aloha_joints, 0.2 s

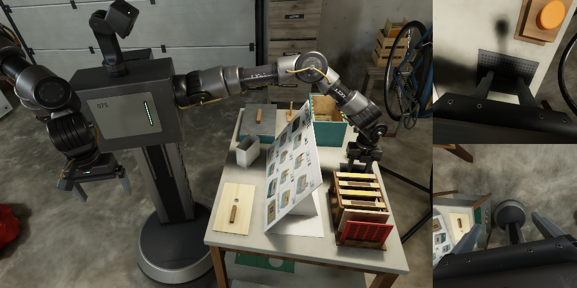R joints 149 -6 -133 101 -29 49 -158, 457 -10 311, 0 0 -100, 0 -100 0, 110. L joints -32 105 -30 62 -34 37 63, 239 831 20, 0 0 -100, 34 94 0, 49. Torso joints 728. Base. Camera 957 297 846, -77 0 -64, 9 99 -10
[-0.553, 1.829, -0.530, 1.090, -0.588, 0.639, 1.092, 0.44, 2.595, -0.102, -2.327, 1.770, -0.502, 0.848, -2.765, 1.00, 0.728, 0.000, 0.000, 0.000]

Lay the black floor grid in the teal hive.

[-0.432, 1.868, -0.641, 1.126, -0.599, 0.656, 1.058, 0.35, 2.596, -0.100, -2.327, 1.773, -0.501, 0.846, -2.765, 1.00, 0.728, 0.000, 0.000, 0.000]
